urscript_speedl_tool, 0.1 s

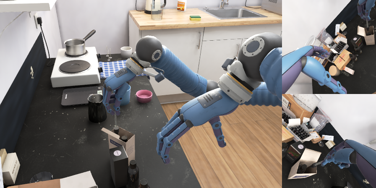R -82 464 651, -13 99 -6, -90 -15 -42, 0, tips 17 34 144, 15 51 142, 6 36 77, -8 33 64. L 121 371 385, 0 100 0, 98 0 20, 116, tips 15 27 139, 23 -111 142, 6 -111 142, -11 -111 137. Camera 1455, 0 52 85, 100 -1 0

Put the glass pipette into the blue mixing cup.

speedl(in_tool([-0.015, 0.013, -0.117, 0.00, 0.00, 0.00]), a=5) # right
rq_move(255) # right
set_thumb([0.000, 0.000, 0.000]) # right
set_index([0.000, 0.000, 0.000]) # right
set_middle([0.000, 0.000, 0.000]) # right
set_ring([0.000, 0.000, 0.000]) # right
speedl(in_tool([-0.001, 0.000, 0.000, 0.00, 0.00, 0.00]), a=5) # left
rq_move(0) # left
set_thumb([0.000, 0.000, 0.000]) # left
set_index([0.000, 0.000, 0.000]) # left
set_middle([0.000, 0.000, 0.000]) # left
set_ring([0.000, 0.000, 0.000]) # left
